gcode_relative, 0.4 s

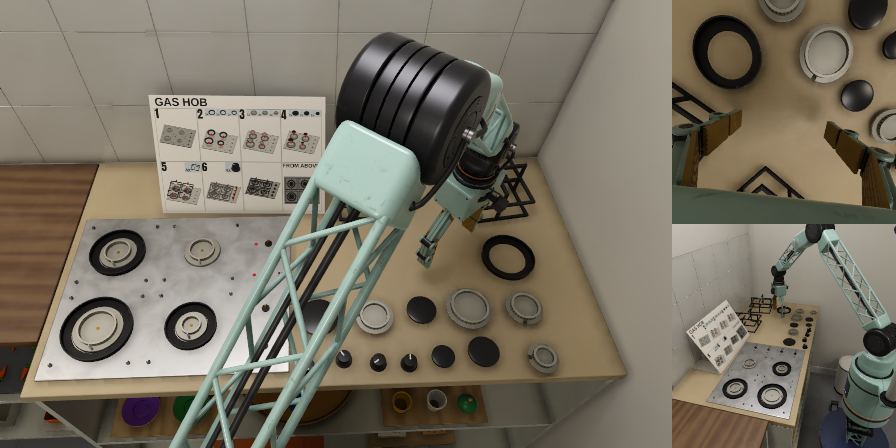R 709 -516 57, 0 2 -100, -65 76 2, 153. Camera 30 -201 1005, 61 -4 -79, -3 -100 3

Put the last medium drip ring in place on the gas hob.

G91 G1 X-1.4 Y-108.5 Z-5.4
